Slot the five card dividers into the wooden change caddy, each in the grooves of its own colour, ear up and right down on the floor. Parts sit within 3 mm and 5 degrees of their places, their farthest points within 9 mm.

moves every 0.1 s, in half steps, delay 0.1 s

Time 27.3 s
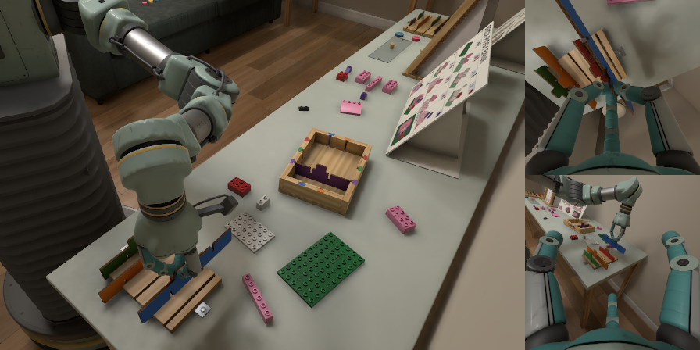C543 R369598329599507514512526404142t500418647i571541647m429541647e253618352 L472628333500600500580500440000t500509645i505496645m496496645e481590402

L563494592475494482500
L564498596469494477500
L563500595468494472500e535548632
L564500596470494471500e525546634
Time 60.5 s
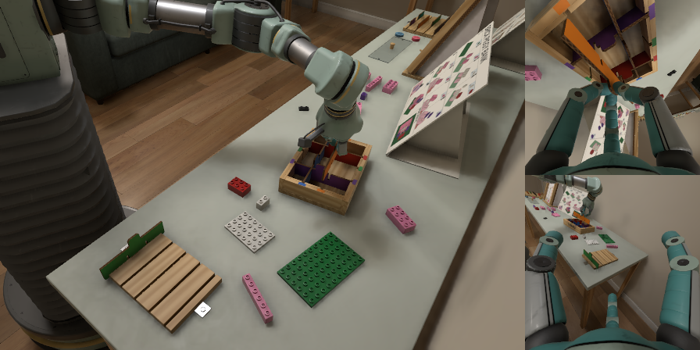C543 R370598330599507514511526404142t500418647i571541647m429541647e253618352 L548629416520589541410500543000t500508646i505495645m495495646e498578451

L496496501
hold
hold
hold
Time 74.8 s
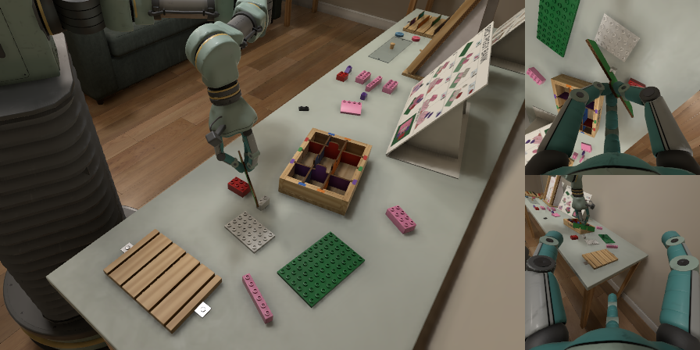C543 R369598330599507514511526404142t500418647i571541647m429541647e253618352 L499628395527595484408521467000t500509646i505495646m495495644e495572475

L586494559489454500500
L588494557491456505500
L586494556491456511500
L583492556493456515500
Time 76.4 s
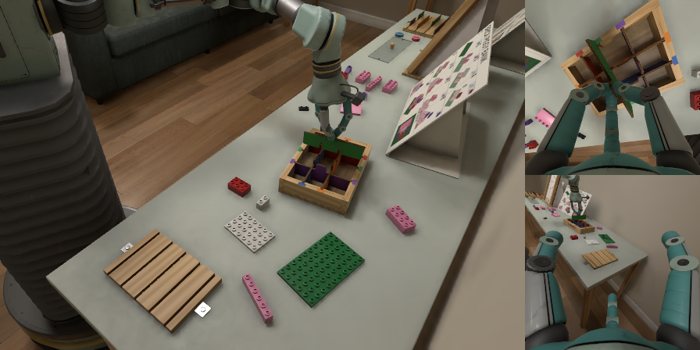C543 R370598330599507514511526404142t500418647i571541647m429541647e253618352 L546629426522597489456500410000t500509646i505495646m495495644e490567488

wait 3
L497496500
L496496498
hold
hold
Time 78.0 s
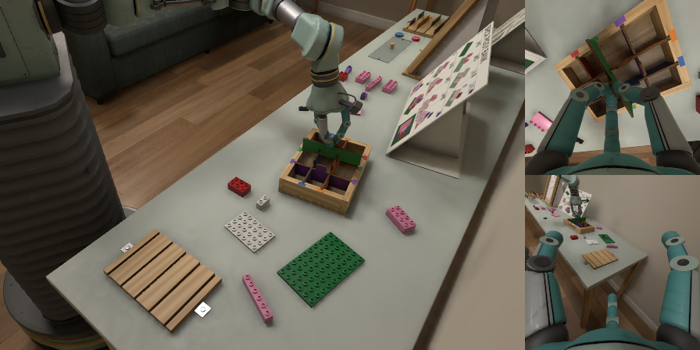C543 R370598330599507514511526404142t500418647i571541647m429541647e253618352 L546635425522597489456500410000t500509646i505495646m495495644e490567488

L497508503
L496504501499500501500
L496504501
L497508500500500503500
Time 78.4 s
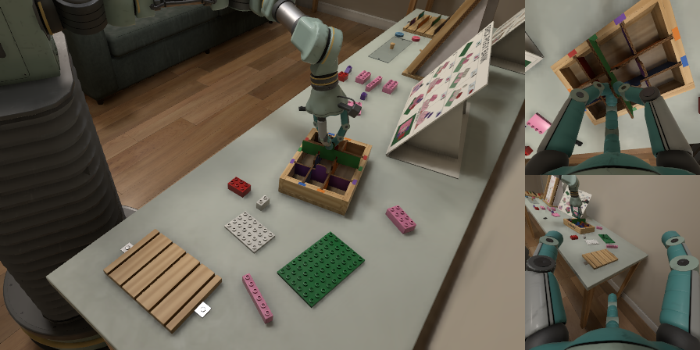C543 R370598330599507514511526404142t500418647i571541647m429541647e253618352 L546636425522597488456499410000t500509646i505495646m495495644e491567488

L500512500501500504500
L499514499503500506500
L499510499
Lt500469477
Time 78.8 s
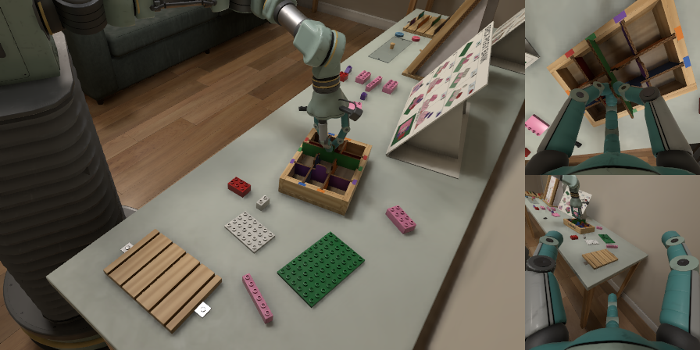C543 R370598330599507514511526404142t500418647i571541647m429541647e253618352 L546639425519598490456499410000t500509646i505495646m495495644e491569486

hold
hold
L496506501501500501500
L496512501
L496518501
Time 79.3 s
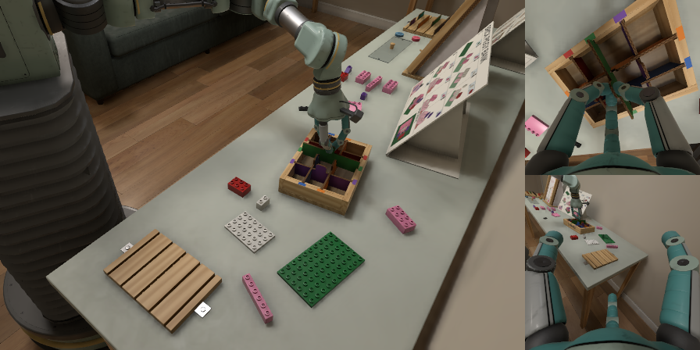C543 R370598330599507514511526404142t500418647i571541647m429541647e253618352 L547639425519598490456499410000t500509646i505495646m495495644e492569485

L496522501
L496522501
L496522501
L497516500
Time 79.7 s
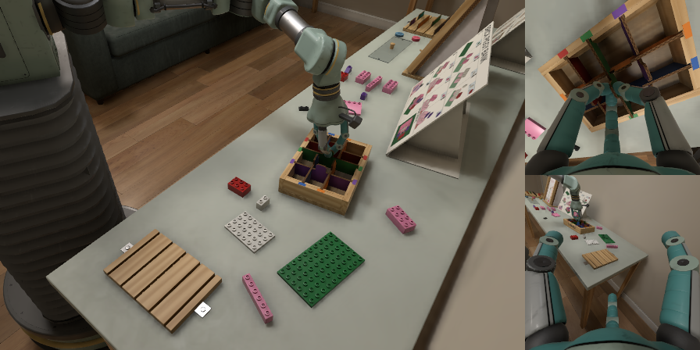C543 R369598330599507514511526404142t500418647i571541647m429541647e253618352 L546643425519598490456499410000t500509646i505495646m495495644e492570484

L497512500
L497508500
hold
hold
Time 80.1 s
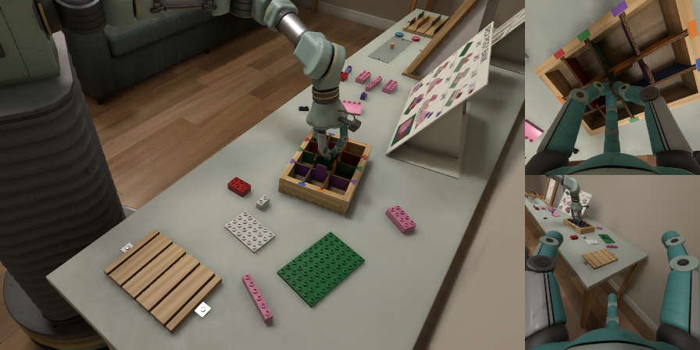C543 R369598330599507514511526404142t500418647i571541647m429541647e253618352 L546645425519598490456499410000t500509646i505495646m495495644e492570484

Lt500476484i472518474m526517476
Lt500491495i489507493m510506493
Lt500501500i501500500m499500500
Lt500502500i502499500m498499500
Lt500503500i502499500m498499500
Lt500503500i503499500m497499500
Lt500506500i507497500m493498501
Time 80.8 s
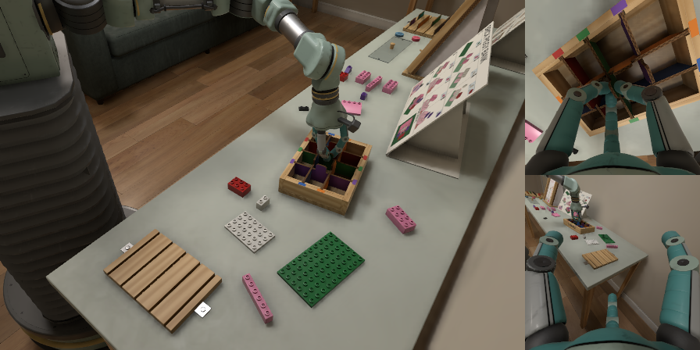C543 R370598330599507514511526404142t500418647i571541647m429541647e253618352 L546645425518598490456499410006t500512646i508493646m493493645e492570484

Lt500504500i508497500m492498501
Li506499500m494498501
Li502500500m498500501
L499494501
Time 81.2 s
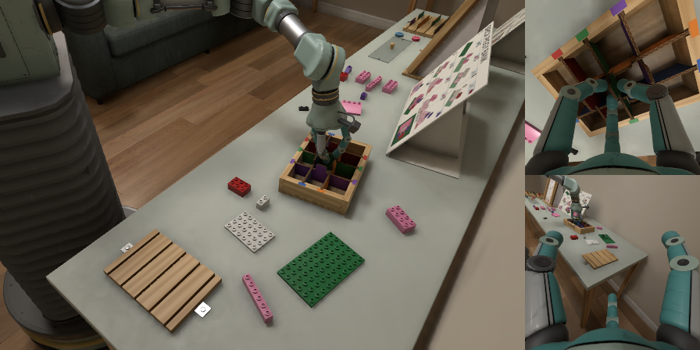C543 R370598330599507514511526404142t500418647i571541647m429541647e253618352 L546645425518598490456499410018t500517646i515491646m486491646e492570484

L499486501m499500501
L499476501
L499460501
L496448501
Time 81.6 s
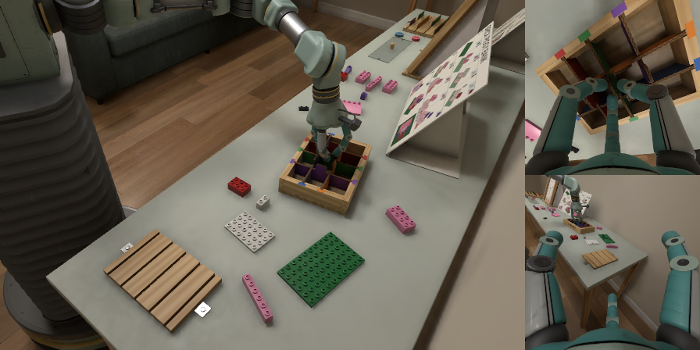C543 R370598330599507514511526404142t500418647i571541647m429541647e253618352 L546643425518598490456499410018t500517646i515491646m485491647e492570484

L489432503500500494500
L482420504502500487500
L467408506503498480500
L453404509503498475500e481476543
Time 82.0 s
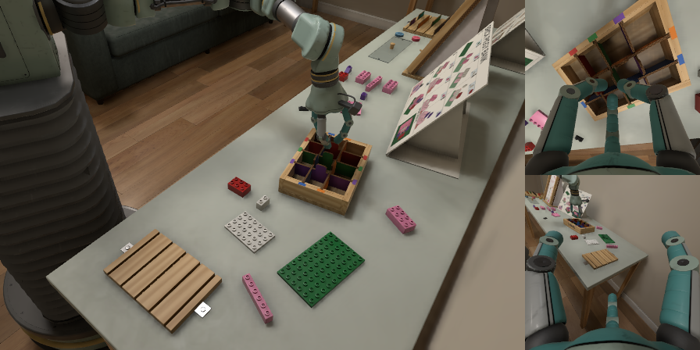C543 R370598330599507514511526404142t500418647i571541647m429541647e253618352 L544630426524597491456503410018t500517646i515491646m485491647e490566489

L446412510503498477500e479482542
L446426510503498480500
L457448507
L470466506502500493500
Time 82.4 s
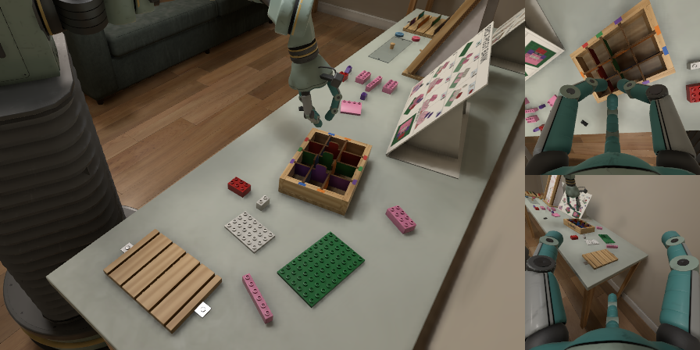C543 R369598330599507514511526404142t500418647i571541647m429541647e253618352 L536617427536593493458510410018t500517646i515491646m485491647e486563496

L484482504
L491492503
L496496501
hold
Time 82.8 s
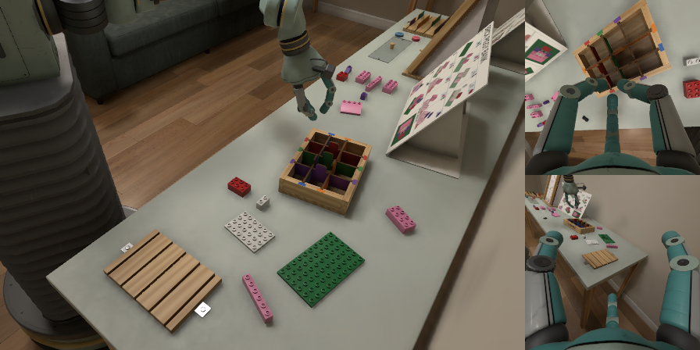C543 R370598330599507514511526404142t500418647i571541647m429541647e253618352 L534615428537593493458510410018t500517646i515491646m485491647e486562497

hold
hold
hold
hold
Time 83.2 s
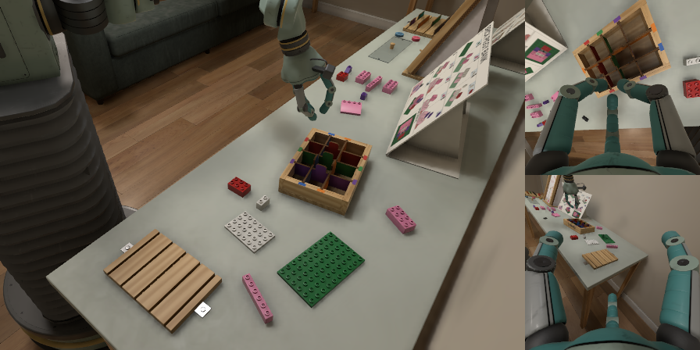C543 R370598330599507514511526404142t500418647i571541647m429541647e253618352 L534615428537593493458510410018t500517646i515491646m485491647e486562497

hold
hold
hold
hold
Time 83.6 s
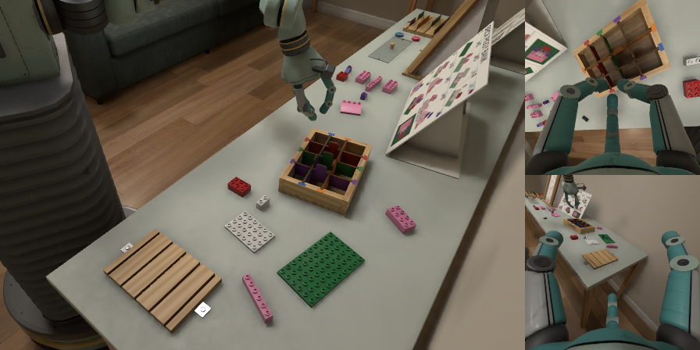C543 R370598330599507514511526404142t500418647i571541647m429541647e253618352 L534615428537593493458510410018t500517646i515491646m485491647e486562497

done
